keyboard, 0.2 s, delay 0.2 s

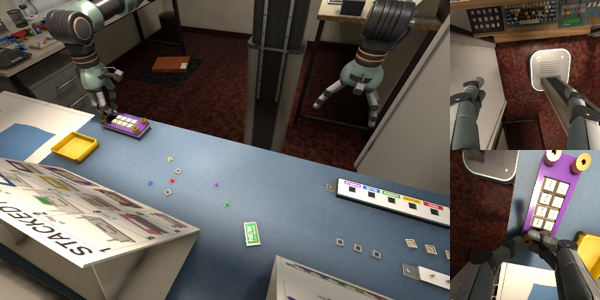R -364 422 560, 0 100 0, -10 0 -99, 6, tips 0 -11 145, 12 12 146, -12 12 146. L 321 409 501, 0 100 1, -87 -1 49, 126, tips 0 75 145, 12 -74 147, -12 -74 147. Base. Camera 471, -2 75 67, 100 3 0

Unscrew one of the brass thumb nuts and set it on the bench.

R> a1 s1 q25 x6
